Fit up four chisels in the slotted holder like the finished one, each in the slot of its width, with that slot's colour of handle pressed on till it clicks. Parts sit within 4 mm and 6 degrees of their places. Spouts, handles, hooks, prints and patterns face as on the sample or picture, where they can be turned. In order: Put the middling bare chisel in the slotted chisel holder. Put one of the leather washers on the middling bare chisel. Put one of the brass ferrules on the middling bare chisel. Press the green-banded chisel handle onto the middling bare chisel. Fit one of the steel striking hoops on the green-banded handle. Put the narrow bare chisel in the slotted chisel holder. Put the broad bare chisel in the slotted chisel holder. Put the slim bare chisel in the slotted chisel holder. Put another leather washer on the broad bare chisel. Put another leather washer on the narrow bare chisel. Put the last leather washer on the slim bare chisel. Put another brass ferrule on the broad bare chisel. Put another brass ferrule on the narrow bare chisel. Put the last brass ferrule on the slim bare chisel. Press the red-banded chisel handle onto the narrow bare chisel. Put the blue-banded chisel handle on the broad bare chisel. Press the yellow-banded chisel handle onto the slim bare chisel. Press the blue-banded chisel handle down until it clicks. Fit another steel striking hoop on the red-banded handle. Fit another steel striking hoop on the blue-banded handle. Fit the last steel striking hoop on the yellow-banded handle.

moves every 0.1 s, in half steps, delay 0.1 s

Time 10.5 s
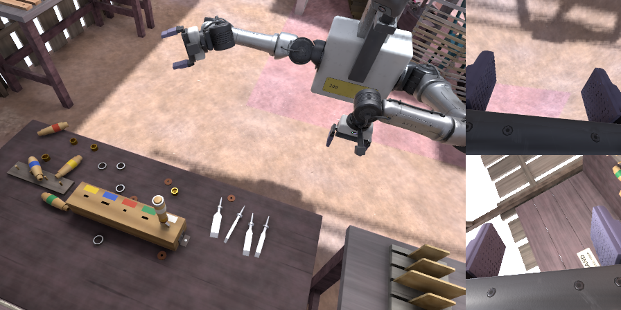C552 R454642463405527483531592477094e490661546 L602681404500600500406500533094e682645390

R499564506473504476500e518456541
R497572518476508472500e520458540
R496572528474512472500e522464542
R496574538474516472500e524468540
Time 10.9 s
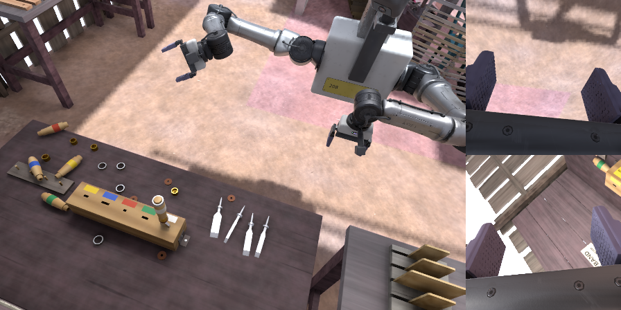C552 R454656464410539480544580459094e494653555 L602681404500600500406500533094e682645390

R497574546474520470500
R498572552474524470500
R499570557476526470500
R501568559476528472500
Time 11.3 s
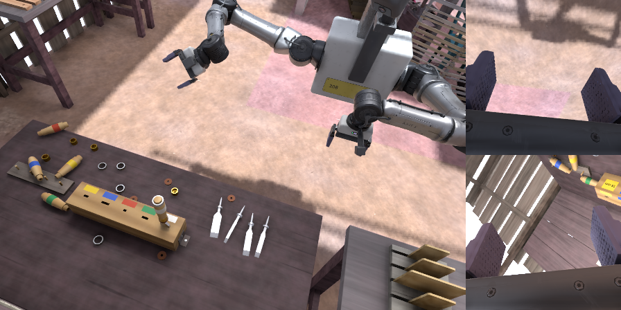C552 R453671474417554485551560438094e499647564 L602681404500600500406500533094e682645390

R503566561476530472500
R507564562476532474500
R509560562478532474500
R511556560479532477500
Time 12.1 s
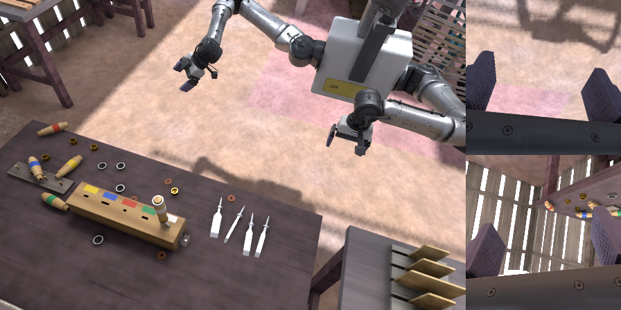C552 R457695498436577496529520407094e510643577 L602681404500600500406500533094e682645390

R516536543486526484500
R514532539486524486500
R515530535488522488500
R513526530490518488500
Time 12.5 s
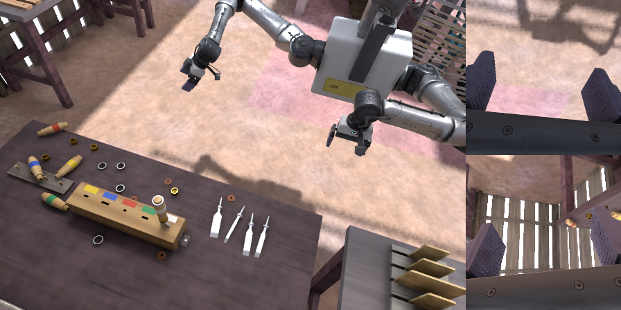C552 R459703507444583499513507401094e514642582 L602681404500600500406500533094e682645390

R512522524491516491500
R509516520493514493500
R508512513495510495500
R505508509497506495500
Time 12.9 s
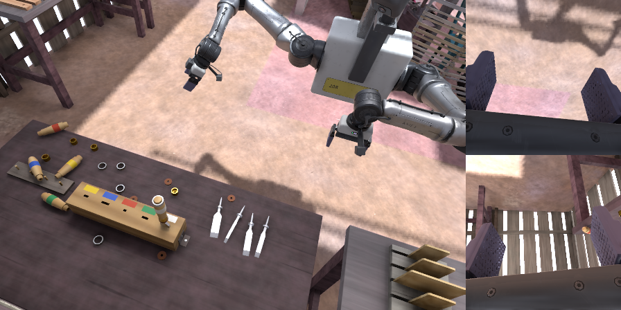C552 R462707512449586500502501400094e516642584 L602681404500600500406500533094e682645390

R501504504498504498500
R500502502
hold
hold
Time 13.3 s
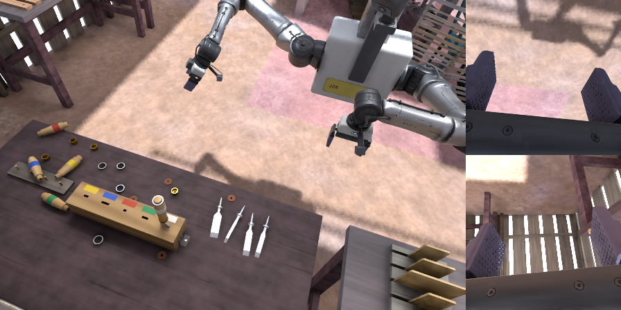C552 R462708513450587500500500400094e516642584 L602681404500600500406500533094e682645390

hold
B500499502
B500497508
B500495516
B500492524
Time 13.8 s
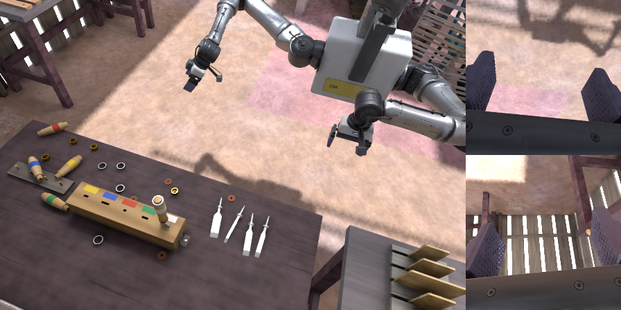C552 R461708509450587499502500400094e514642582 L603681404500600500405500531094e683645391

B500489532
B499486540
B499483548
R500500502 B498480554
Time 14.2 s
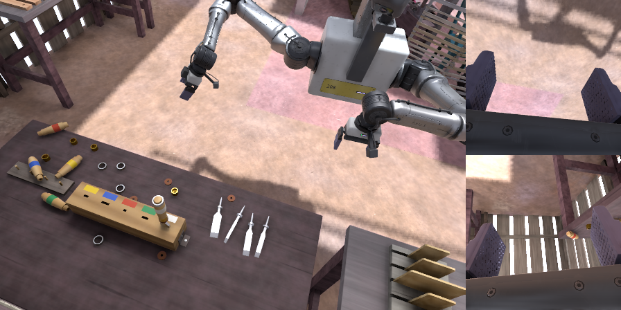C552 R458708492450587494513500401094e502642570 L610681402500600500402500521094e691645399

B497477560
B496475566
B494473572
B492471577
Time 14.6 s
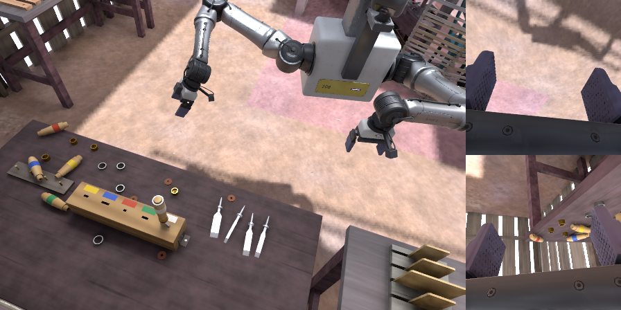C552 R454708463452587485531500405094e484642548 L621681403500600500400500502094e701645415

B490469580
B487467584
B485467586
B483467588
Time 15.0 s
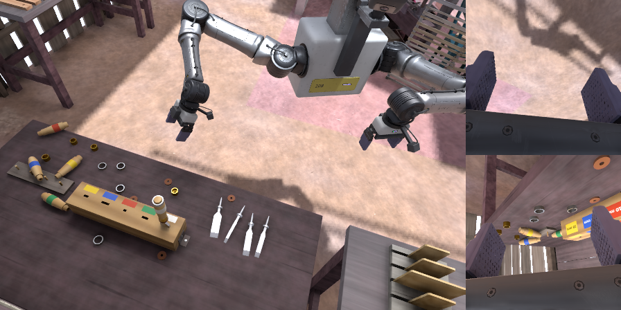C552 R458708430457587474552500415094e467642519 L634681411500600500402500479094e709645441

B480468589
B478469588
B477471587
B475473586
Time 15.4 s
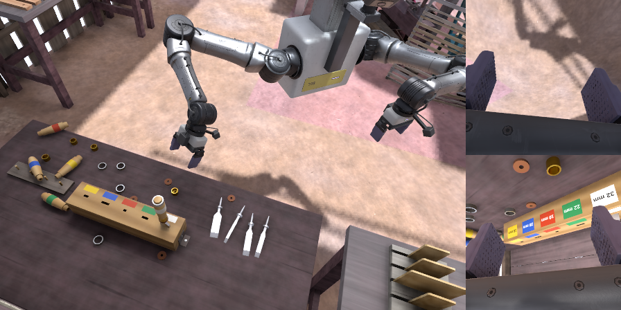C552 R471708400465587464572500431094e457642488 L646681425500600500411500455094e711645473

B474475585
B474478582
B475481578
B476484573
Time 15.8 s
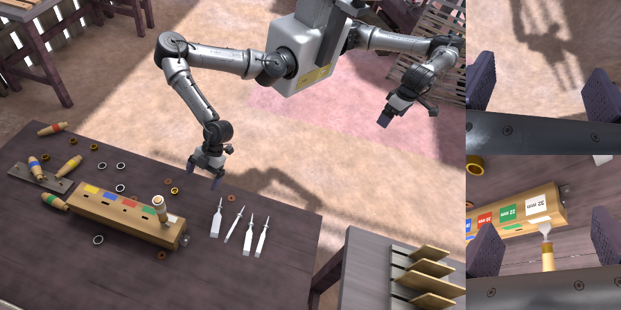C552 R490708379475587457586500449094e456642462 L654681445500600500424500436094e707645507

B477486568
B478489563
B480491557
B483493550
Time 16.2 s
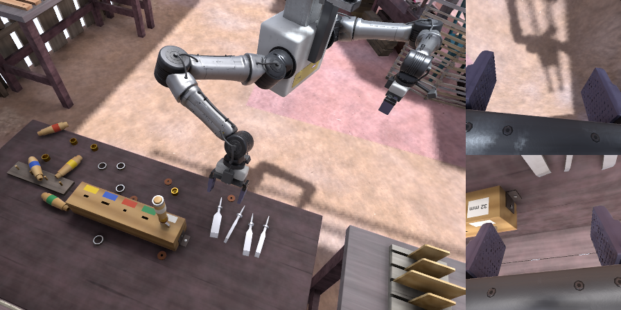C552 R509708369483587453594500466094e461642443 L659681463500600500437500423094e700645533

B486495543
B489496535
B491497527
B494499519
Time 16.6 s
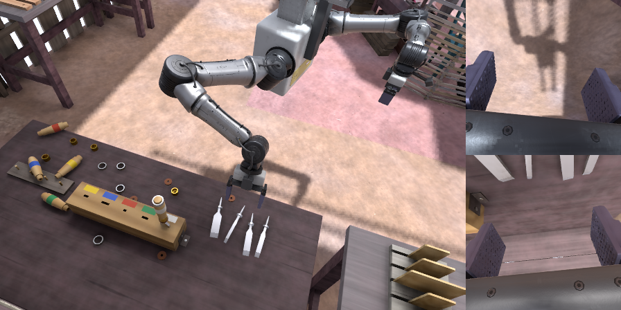C552 R522708364488587451597500476094e466642434 L661681474500600500445500416094e694645548

B496500510
hold
hold
hold
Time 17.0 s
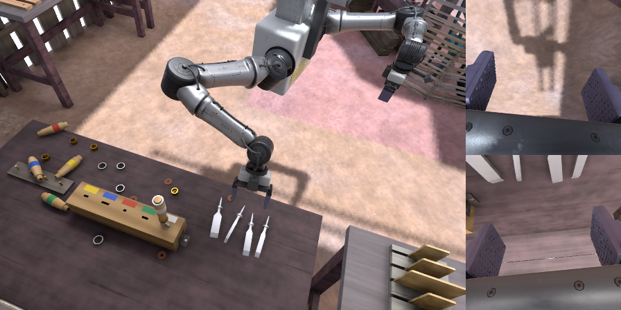C552 R524708364489587451598500478094e467642433 L661681476500600500447500415094e693645551

hold
hold
R504514501
R507530497
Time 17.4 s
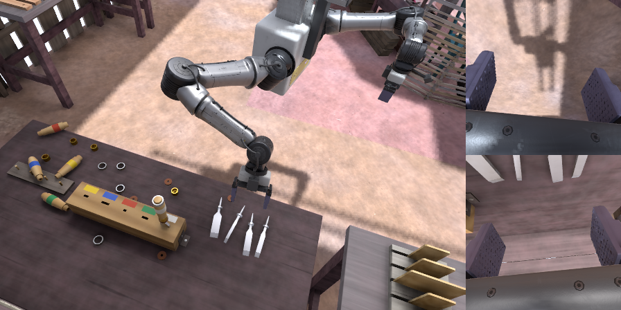C552 R524709364489587451598500478094e467642432 L661681476500600500447500415094e693645551

R513556496
R519576497500500500460
R523588497500498500460
R521582497500496500460
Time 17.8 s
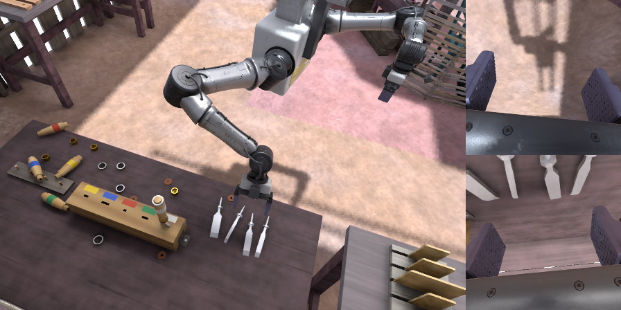C552 R528723363489587451598500478094e471647425 L661681476500600500447500415094e693645551

R515564496500496500500
R509544497500496500460
R502522500500498500460
R502508500500498500460
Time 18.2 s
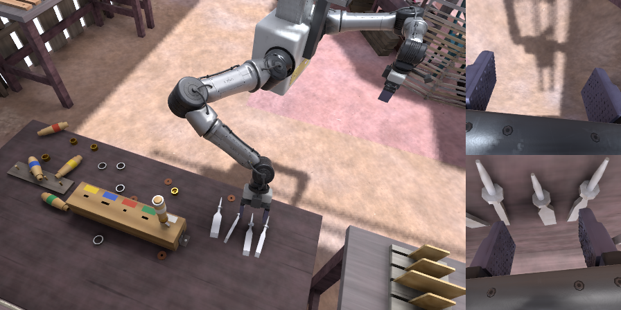C552 R530733363490586451598500481061e474650420 L661681476500600500447500415094e693645551

R500500502500500500468
hold
hold
hold
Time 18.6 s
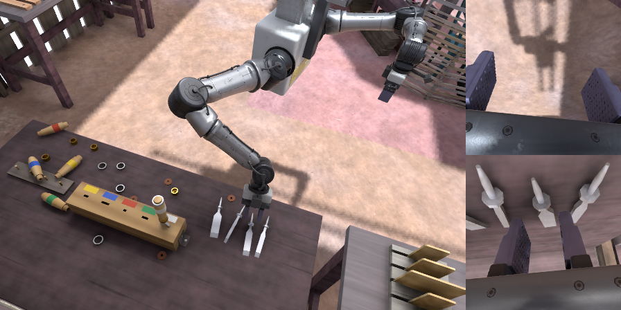C552 R530733363490586451598500481029e474650420 L661681476500600500447500415094e693645551

hold
R500502498
R499510494
R498520488
R497528483
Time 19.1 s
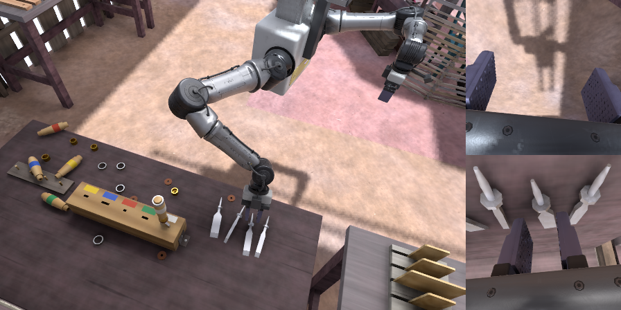C552 R530735362490587451598500481029e475651419 L661681476500600500447500415094e693645551

R497532479
R497532481
R496526485
R499516492
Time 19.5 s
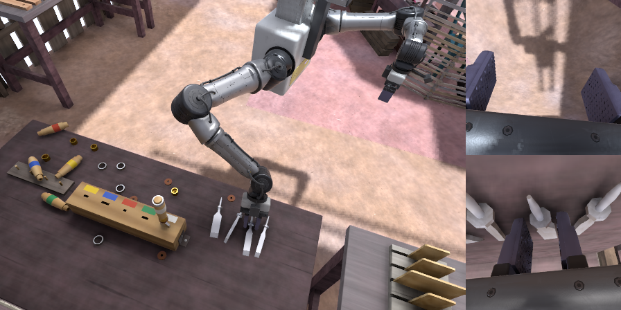C552 R529741358490587451598500481029e477653416 L661681476500600500447500415094e693645551

hold
hold
R498500500500500500497
hold
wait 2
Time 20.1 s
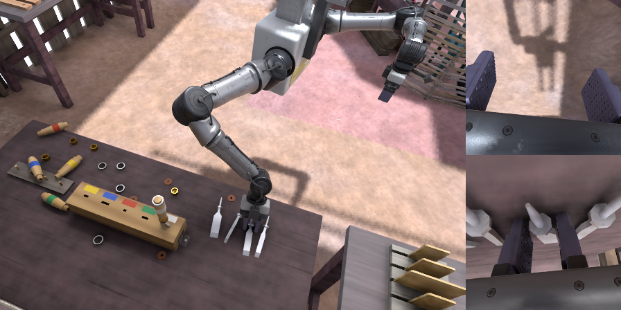C552 R529742358490587451598500481027e477654415 L661681476500600500447500415094e693645551

hold
R500500500500500500497
hold
R500500500500500500497
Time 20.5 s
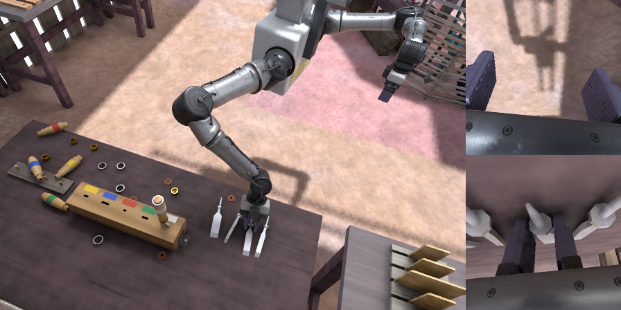C552 R529742358490587451598500481023e477654415 L661681476500600500447500415094e693645551

hold
R500500500500500500497
hold
hold
R500500500500500500496
R500500500500500500509
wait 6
R500492498494500501500
R501484496486500502500
R499472494473500504509e490504511
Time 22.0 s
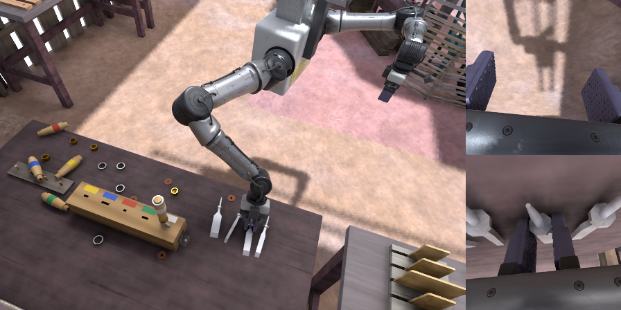C552 R529741357490585448598500481020e477654416 L661681476500600500447500415094e693645551

R499464492465500507500e486504512
R499458492460500508500e488502510
R499460492460500508500e495504505
R499468492469500507500
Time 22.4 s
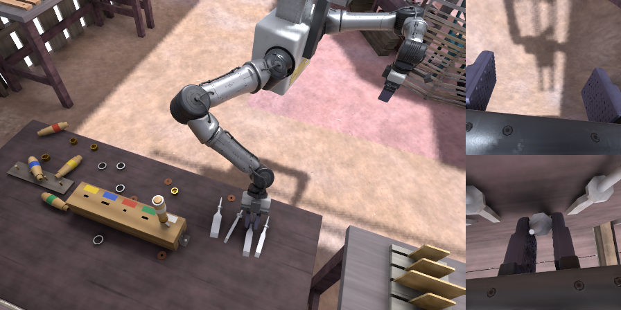C552 R529734356487570430598500481020e475654418 L661681476500600500447500415094e693645551

R499476494477500505500
hold
R500496500 L500500500
hold
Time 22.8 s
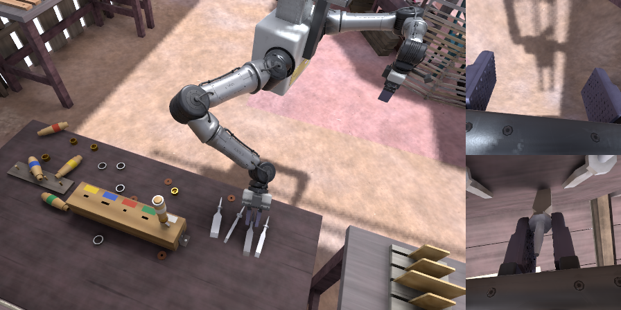C552 R529730355485559421598500481020e475655418 L661681476500600500447500415094e693645551

hold
R498496498
R499492496
R499492496
hold
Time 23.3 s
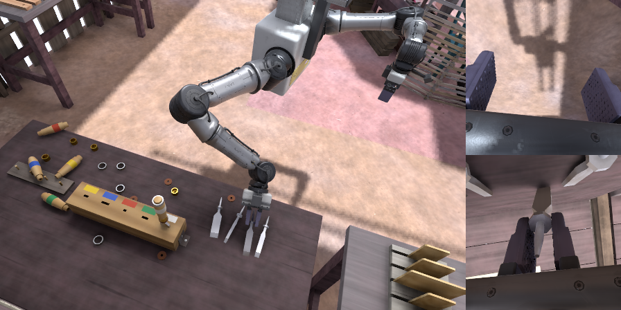C552 R529729355485559421598500481020e474654418 L661681476500600500447500415094e693645551

hold
hold
R499496496506500499490
R498490490512500498500
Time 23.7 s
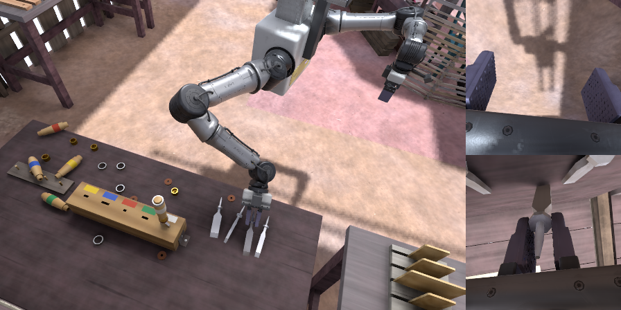C552 R528728354485560422598500481020e474654419 L661681476500600500447500415094e693645551

R495482481525500496500
R495478477533500493500
R496474475538500492500
R496472475535500493500
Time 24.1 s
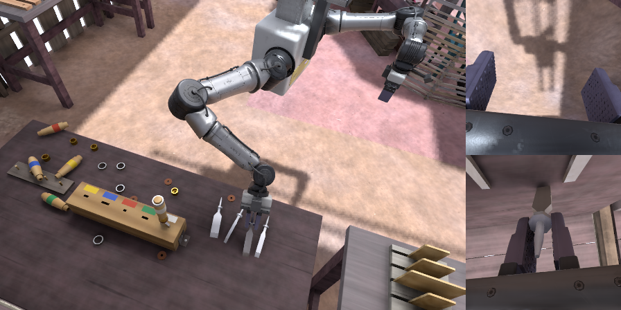C552 R528724350488576437598500481019e474651420 L661681476500600500447500415094e693645551

R499466482527500494500
R498460490517500497500
R490440500508502501500
R478420509505504505500
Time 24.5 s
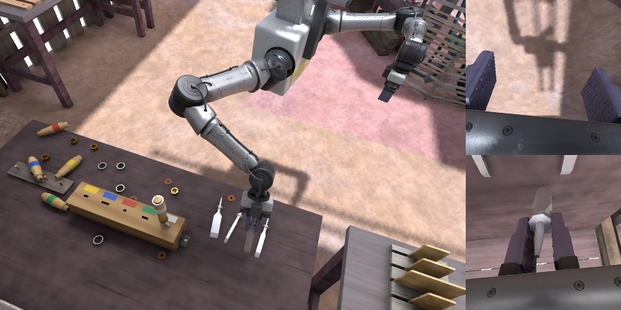C552 R527716348489585448598501481019e473648421 L661681476500600500447500415094e693645551

R459406518506508511500e478472537
R439404527510512516500e477468543
R420402534515516521500e478462547
R407404538519518521500e484454550
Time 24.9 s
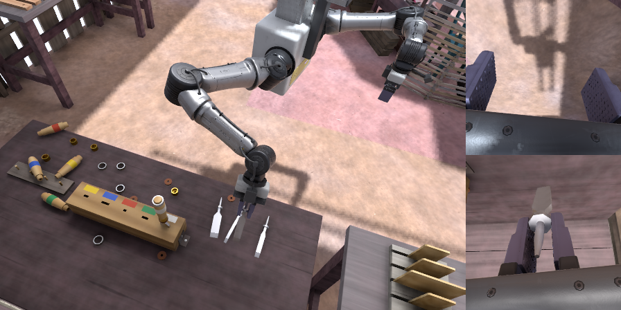C552 R515696353477587456596512474019e469641430 L661681476500600500447500415094e693645551

R399408537526518518500
R398414533528518513500
R399426527531518507500
R398440520532516503500
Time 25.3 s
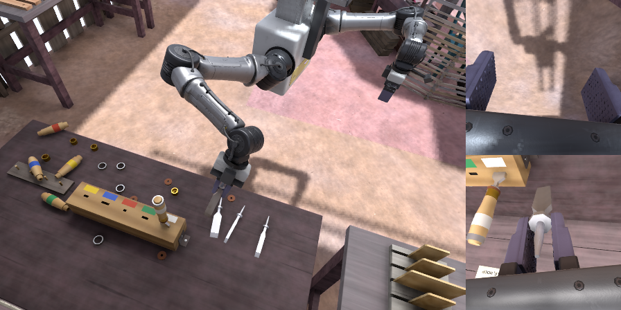C552 R495679360465591477590526466019e467632439 L661681476500600500447500415094e693645551

R395454514533514495500
R394466508532512489500
R395480500529510482500
R394492492526508478500
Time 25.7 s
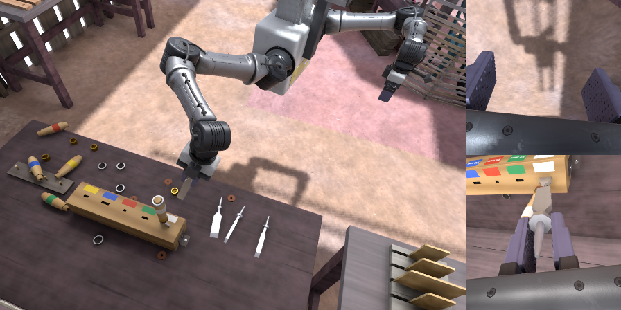C552 R474672362471596501590527465019e467631441 L661681476500600500447500415094e693645551

R393506483522504473500
R394516477516502472500
R405530475510500473500
R417540477506500477500
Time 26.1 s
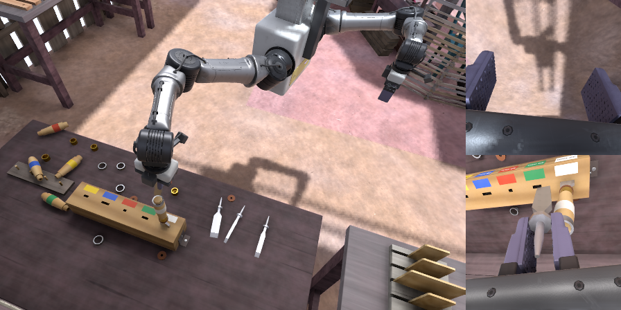C552 R452674358491599514593513466019e469638432 L661681476500600500447500415094e693645551

R428552479503498478500
R440566481503498482500
R456576483502498488500
R476576488
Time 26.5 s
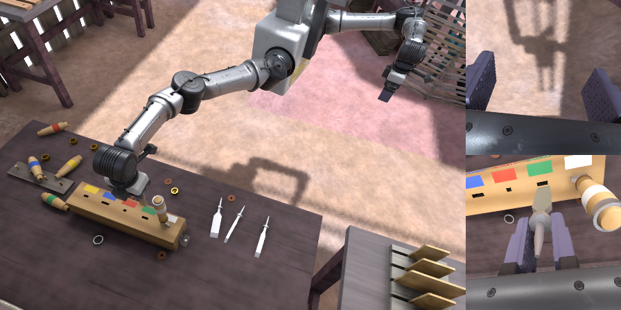C552 R440687354505599516594500467019e474650420 L661681476500600500447500415094e693645551

R491566495500500500500
R498552498
R500532500
R500514498
